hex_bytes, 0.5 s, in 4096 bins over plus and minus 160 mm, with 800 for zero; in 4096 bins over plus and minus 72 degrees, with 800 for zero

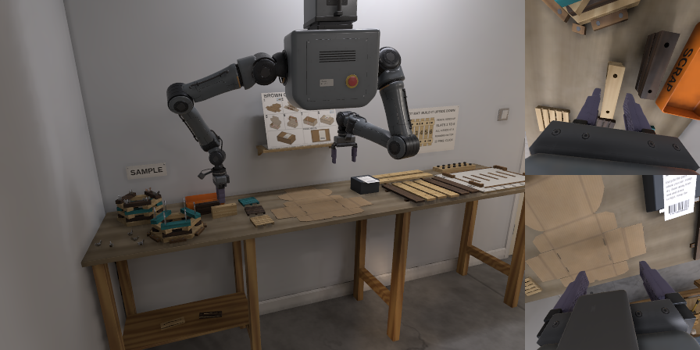R 395 390 1561, 0 100 0, 99 0 15, 94. L -226 529 1448, 0 100 0, -33 0 94, 42. Base. Camera 620, -1 28 96, 100 5 0

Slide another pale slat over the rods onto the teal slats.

8008008008008008000008057F99DA8037FE8018D8800800800
